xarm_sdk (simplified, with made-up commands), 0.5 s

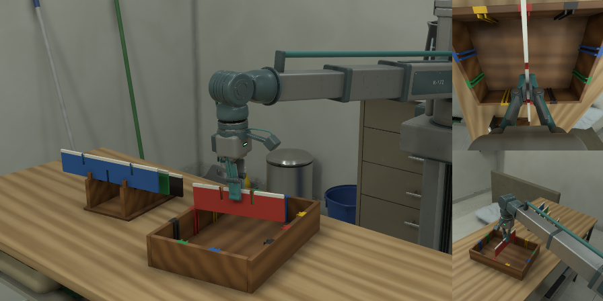R 869 -116 949, -1 4 -100, 97 23 0, 4. Base. Camera 1861 796 1470, -69 -66 -30, -68 73 -2
arm.set_servo_cartesian([868.9, -115.7, 949.5, 180.0, -2.5, 103.3])
arm.set_gripper_position(33)
base.move(0.0, 0.0, 0.0)

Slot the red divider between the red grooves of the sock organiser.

arm.set_servo_cartesian([868.8, -115.5, 931.3, 179.7, -1.0, 103.3])
arm.set_gripper_position(0)
base.move(0.0, 0.2, 0.0)
